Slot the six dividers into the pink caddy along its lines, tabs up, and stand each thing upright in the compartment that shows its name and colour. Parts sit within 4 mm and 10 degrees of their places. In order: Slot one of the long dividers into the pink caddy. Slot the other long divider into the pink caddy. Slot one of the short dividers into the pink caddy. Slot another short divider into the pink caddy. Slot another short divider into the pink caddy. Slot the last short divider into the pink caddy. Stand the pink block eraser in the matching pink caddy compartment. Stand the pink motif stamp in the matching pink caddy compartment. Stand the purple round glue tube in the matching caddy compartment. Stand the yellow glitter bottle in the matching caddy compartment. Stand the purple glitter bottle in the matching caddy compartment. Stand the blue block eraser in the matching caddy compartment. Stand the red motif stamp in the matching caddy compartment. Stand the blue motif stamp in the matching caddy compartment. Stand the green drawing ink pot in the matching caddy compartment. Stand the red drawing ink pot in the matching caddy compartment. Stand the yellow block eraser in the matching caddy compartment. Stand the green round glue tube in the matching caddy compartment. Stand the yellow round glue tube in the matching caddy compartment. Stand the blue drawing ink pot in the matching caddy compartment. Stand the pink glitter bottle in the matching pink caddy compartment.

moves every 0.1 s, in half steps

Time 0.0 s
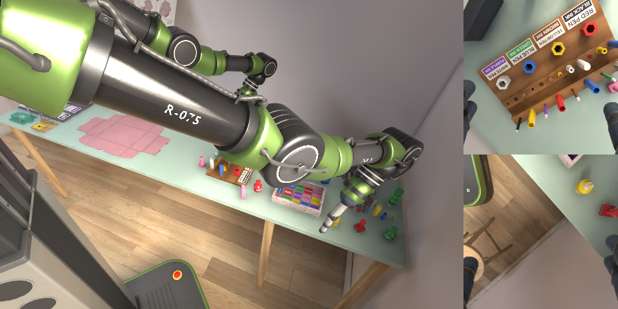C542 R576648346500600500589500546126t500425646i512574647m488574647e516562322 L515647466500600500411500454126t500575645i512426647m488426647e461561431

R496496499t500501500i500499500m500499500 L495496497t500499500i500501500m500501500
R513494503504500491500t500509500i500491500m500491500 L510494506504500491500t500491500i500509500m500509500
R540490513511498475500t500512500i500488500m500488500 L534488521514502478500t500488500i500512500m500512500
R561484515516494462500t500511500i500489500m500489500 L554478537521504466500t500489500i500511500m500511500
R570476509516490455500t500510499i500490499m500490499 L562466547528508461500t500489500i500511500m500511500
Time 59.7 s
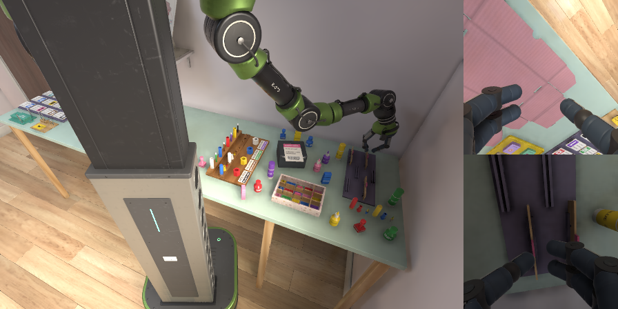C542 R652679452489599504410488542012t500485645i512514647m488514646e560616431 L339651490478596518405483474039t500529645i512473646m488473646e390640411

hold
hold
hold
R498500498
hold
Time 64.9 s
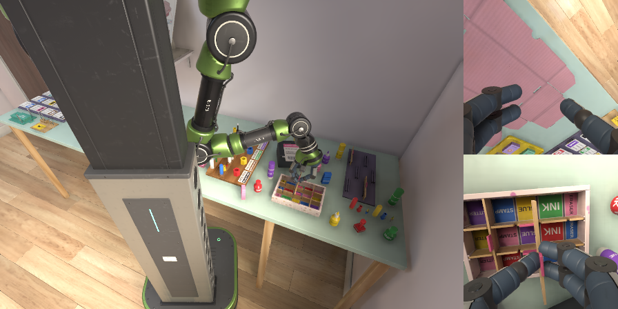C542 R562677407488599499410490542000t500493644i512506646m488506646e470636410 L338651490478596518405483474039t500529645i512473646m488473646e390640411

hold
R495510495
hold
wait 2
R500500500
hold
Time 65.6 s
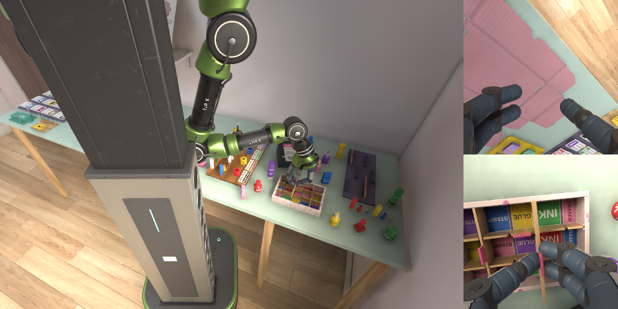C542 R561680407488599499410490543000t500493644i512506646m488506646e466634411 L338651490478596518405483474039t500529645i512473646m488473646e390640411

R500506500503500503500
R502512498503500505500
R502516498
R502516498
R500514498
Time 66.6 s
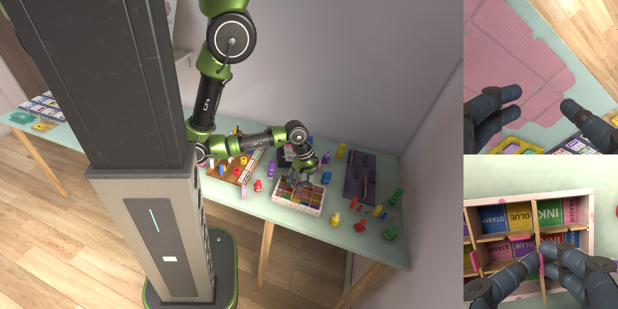C542 R561683407486599500411487543000t500493644i512506646m488506646e467635411 L338651490478596518405483474039t500529645i512473646m488473646e390640411

R502502500504500499500
R500504498507500496500
R499506496507500496500
R499508496507500496500
R499508496
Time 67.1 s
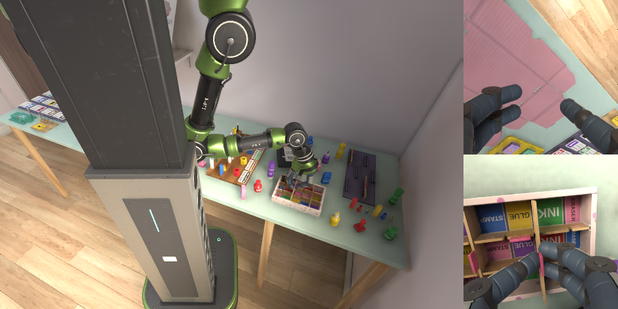C542 R561685407488599504410487542000t500493644i512506646m488506646e466634412 L338651490478596518405483474039t500529645i512473646m488473646e390640411

R500510498504500499500
R500508498
Rt500526484m500474485
hold
hold
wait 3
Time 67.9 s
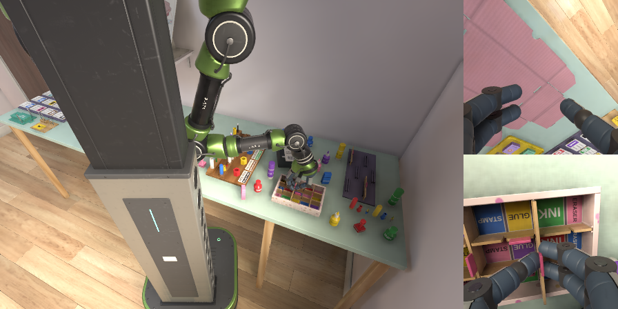C542 R561686407488599506410487542000t500493644i512506646m488506646e466634413 L338651490478596518405483474039t500529645i512473646m488473646e390640411

R502500500
hold
hold
hold
hold
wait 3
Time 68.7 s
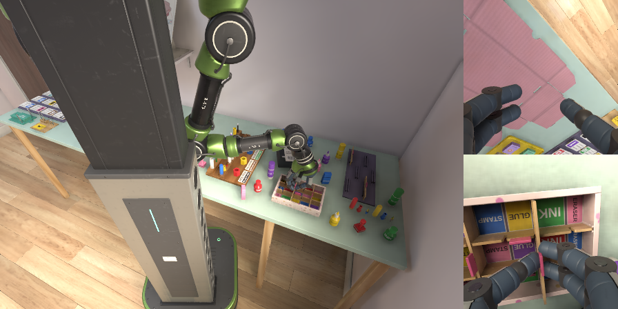C542 R561686407488599506410487542000t500493644i512506646m488506646e466634413 L338651490478596518405483474039t500529645i512473646m488473646e390640411

hold
hold
R502504500
R502506500500502500500
R502508500
R500508500
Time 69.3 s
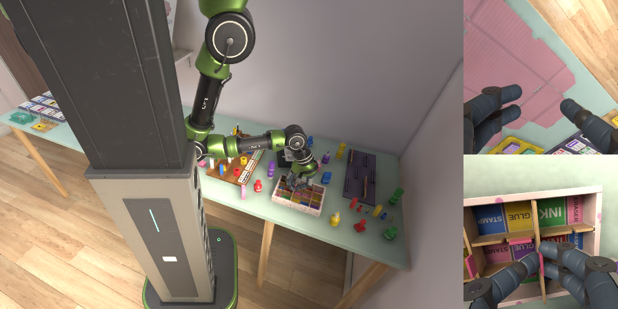C542 R561687407488599506411487543000t500493644i512506646m488506646e466634413 L338651490478596518405483474039t500529645i512473646m488473646e390640411

R500508500
R500508500
R502508500
R502508500
hold
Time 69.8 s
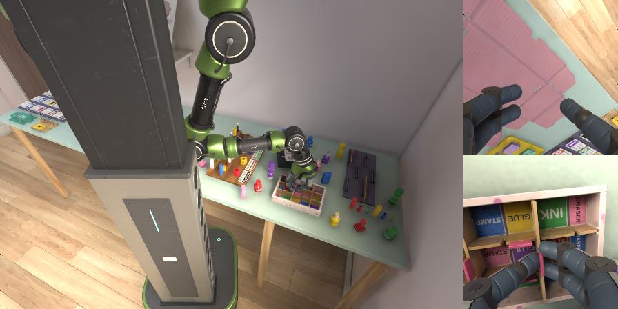C542 R561688407488599506411487543000t500493644i512506646m488506646e466634413 L338651490478596518405483474039t500529645i512473646m488473646e390640411

R500504500t500526485i500474485m500474484
hold
hold
hold
Rt500525485i500476485m500475485
Rt500513494i500488494m500487494
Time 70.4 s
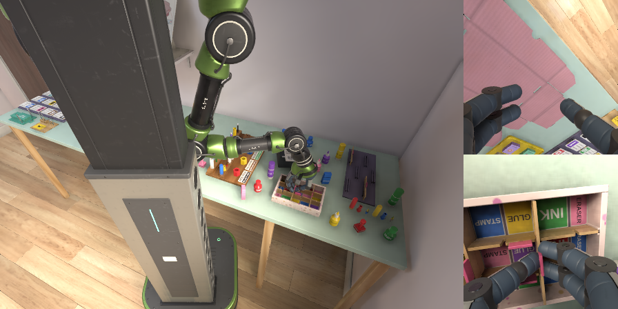C542 R561689407488599506411487543000t500493644i512506646m488506646e466634413 L338651490478596518405483474039t500529645i512473646m488473646e390640411

Rt500499500i500500501m500500501
Rt500498500i500501500m500502500
Rt500498500i500503500m500503500
Rt500497499i500504499m500504499
Rt500497500
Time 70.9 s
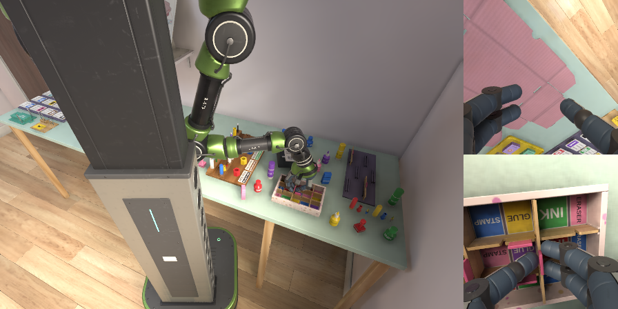C542 R561689407488599506411487543003t500489644i512509646m488509646e466634413 L338651490478596518405483474039t500529645i512473646m488473646e390640411

Ri500504500m500503500
Rt500498501m500503501
Rt500498501i500503501m500503501
Rt500498501
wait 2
R500478498t500499500
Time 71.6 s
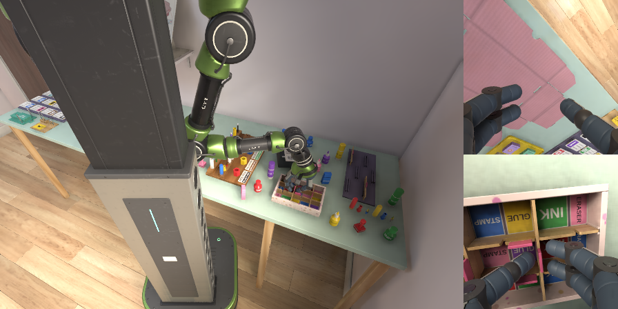C542 R561689407488599506411487543011t500485645i512514647m488514647e466634413 L338651490478596518405483474039t500529645i512473646m488473646e390640411

R506458499
R527446500
R556448502500498500500
R593460503
R622474505500498500500
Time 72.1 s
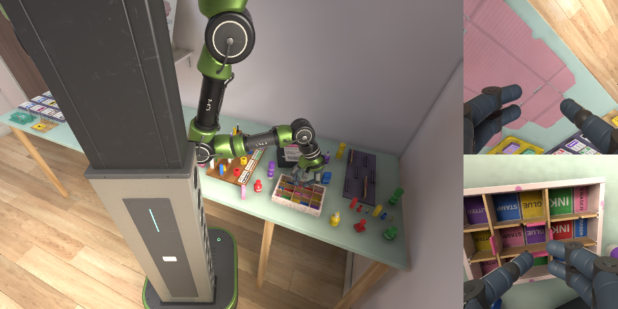C542 R568680407488599505410487542012t500485645i512514647m488514647e475637413 L338651490478596518405483474039t500529645i512473646m488473646e390640411

R639486507500498498500
R647492506
R647494508
R647496508
R647496508
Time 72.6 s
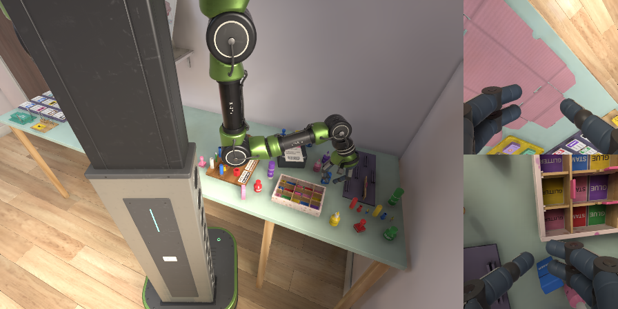C542 R598678409488599505410487542012t500485645i512514647m488514647e505640412 L338651490478596518405483474039t500529645i512473646m488473646e390640411

R647498506
R647504506499500496500
R641512507
R616526506
R587534503
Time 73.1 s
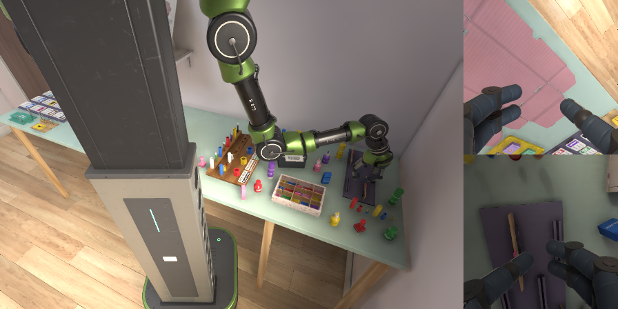C542 R628680410489599505410488542012t500484645i512514647m488514647e533634413 L339651490478596518405483474039t500529645i512473646m488473646e390640411

R548530502
R520516499
hold
hold
hold
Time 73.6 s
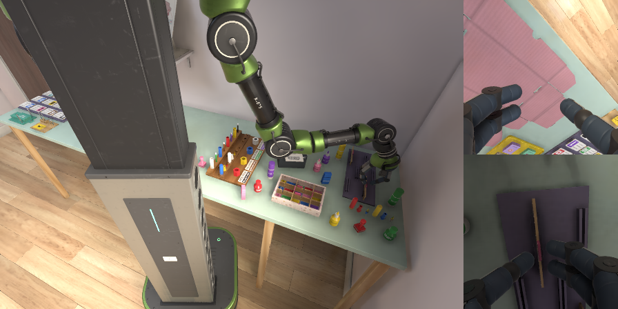C542 R635684411490599505410489542012t500484645i512514647m488514647e538632413 L338651490478596518405483474039t500529645i512473646m488473646e390640411

hold
hold
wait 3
R498510498
R497522497
R497530497
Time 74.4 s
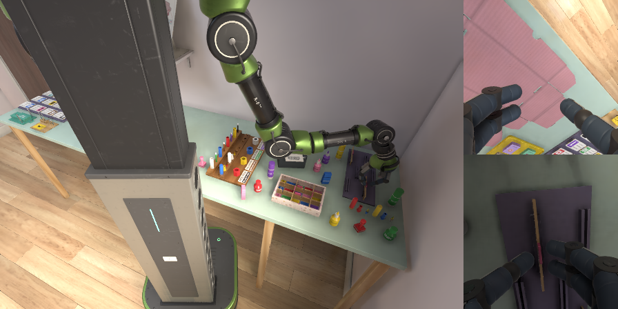C542 R634686411490599505410489542012t500484645i512514647m488514647e538632413 L339651490478596518405483474039t500529645i512473646m488473646e390640411

R498530498
R498520498
hold
hold
Rt500504500i500496500m500496500
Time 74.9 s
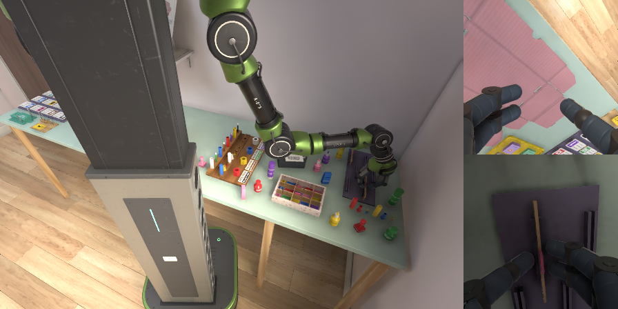C542 R634690410490599505410489542012t500485645i512514647m488514647e538632413 L339651490478596518405483474039t500529645i512473646m488473646e390640411

Rt500505500i500495500m500495500
Rt500505500i500495500m500495500
Rt500505500i500494500m500495500
Rt500505500i500494500m500495500
Rt500503500m500495500
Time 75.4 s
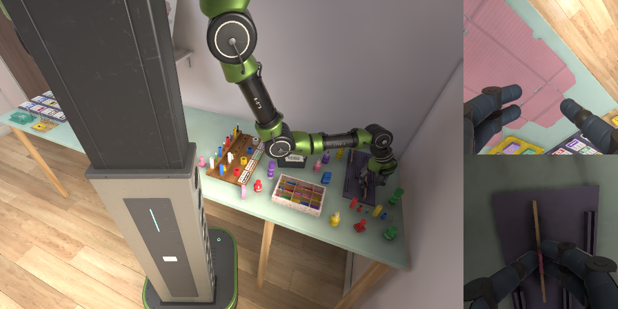C542 R634690410490599505410489542000t500491646i512508648m488508647e538632413 L339651490478596518405483474039t500529645i512473646m488473646e390640411

Rt500511494i500491495m500491495
Rt500523486i500482490m500482490
R500496498t500531477i500475484m500475484
R500480498t500529480m500476486
R500462498i500475485m500475485
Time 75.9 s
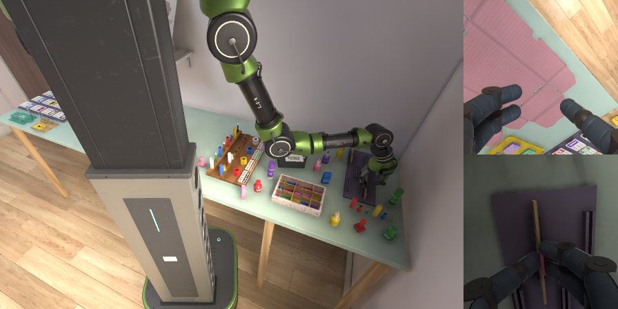C542 R634688410490599505410489542000t500493644i512507646m488507646e538632413 L339651490478596518405483474039t500529645i512473646m488473646e390640411

R498464498
hold
hold
hold
hold
R487468499
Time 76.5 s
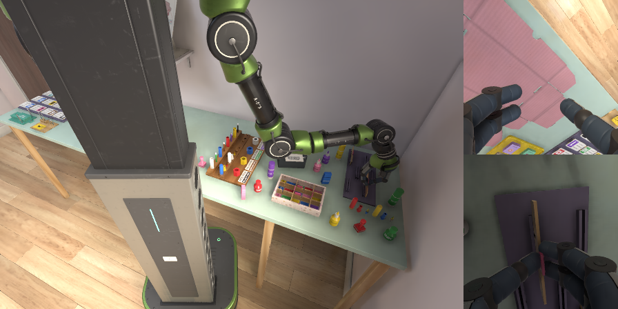C542 R634685410490599505410489542000t500493644i512507646m488507646e538632413 L339651490478596518405483474039t500529645i512473646m488473646e390640411

R469440499
R432426499500502502500
R395432499499502504500
R367450500
R352468501497500507500
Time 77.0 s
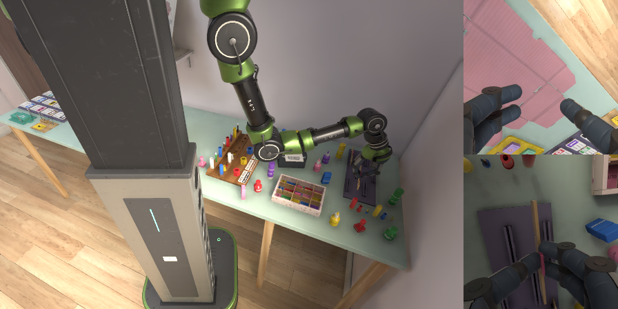C542 R620673411489599504410488543000t500493644i512507646m488507646e527636413 L339651490478596518405483474039t500529645i512473646m488473646e390640411

R344484501
R342490499497500507500
R342494499497500507500
R342494499498500509500
R344496501
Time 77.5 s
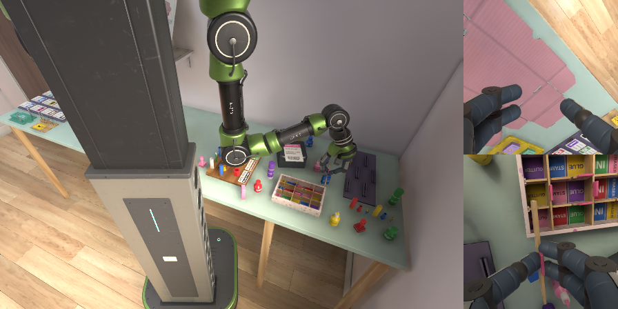C542 R588670411486599502411486543000t500493644i512507646m488507646e499640412 L338651490478596518405483474039t500529645i512473646m488473646e390640411

R344498501500500508500
R346508500499500506500t500527483i500474485m500474485
R354522500497500507500
R385542498
R420556498499500504500
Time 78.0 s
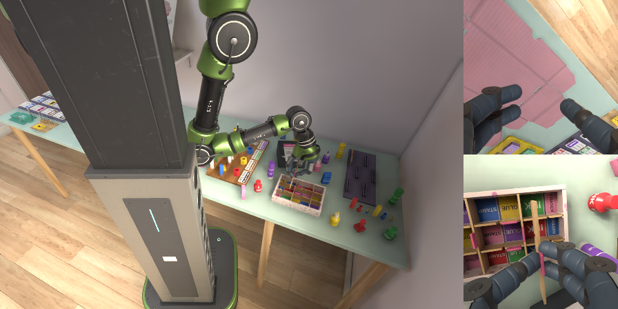C542 R557673411482598501411483543000t500493644i512506646m488506646e468635409 L338651490478596518405483474039t500529645i512473646m488473646e390640411

R457548500
hold
R496510499
hold
hold
